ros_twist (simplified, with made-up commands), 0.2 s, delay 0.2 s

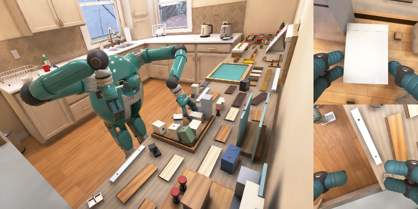R 398 -361 279, 0 -1 -100, 93 -36 0, 43, tips 0 -31 130, 12 30 131, -12 30 130. L 554 45 62, 50 5 -86, 8 -100 0, 58, tips 0 38 146, 12 -37 147, -12 -37 147. Base. Camera 897 -688 639, -55 66 -51, 81 57 -13

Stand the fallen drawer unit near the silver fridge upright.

right_twist: {linear: {x: 0.000, y: 0.000, z: 0.000}, angular: {x: 0.00, y: 0.00, z: 0.00}}
right_gripper: {position: 0.043}
right_thumb: {thumb_x: 0.000, thumb_y: 0.000, thumb_z: 0.000}
right_index: {index_x: 0.000, index_y: 0.000, index_z: 0.000}
right_middle: {middle_x: 0.000, middle_y: 0.000, middle_z: 0.000}
left_twist: {linear: {x: 0.000, y: 0.000, z: 0.000}, angular: {x: 0.00, y: 0.00, z: 0.00}}
left_gripper: {position: 0.055}
left_thumb: {thumb_x: 0.000, thumb_y: -0.022, thumb_z: 0.001}
left_index: {index_x: 0.000, index_y: 0.022, index_z: 0.000}
left_middle: {middle_x: 0.000, middle_y: 0.022, middle_z: 0.000}
cmd_vel: {linear: {x: 0.000, y: 0.000}, angular: {z: 0.00}}
